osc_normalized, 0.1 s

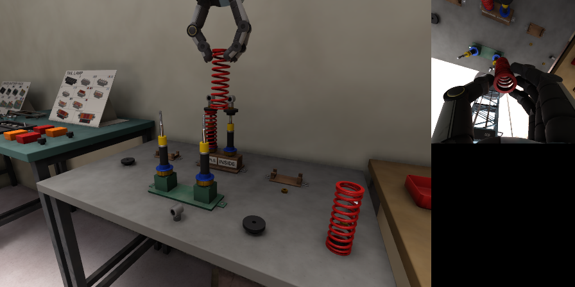R 678 -42 393, 1 -1 -100, 18 -98 1, 41, tips 0 -30 175, 30 23 177, 0 34 179, -30 23 177. Camera 141 -244 343, 89 35 -30, 37 -93 0

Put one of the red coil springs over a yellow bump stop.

[-0.059, 0.049, 0.013, 0.000, 0.000, 0.000, 0.66, 0.000, 0.000, 0.000, 0.000, 0.000, 0.000, 0.000, 0.000, 0.000, 0.000, 0.000, 0.000]
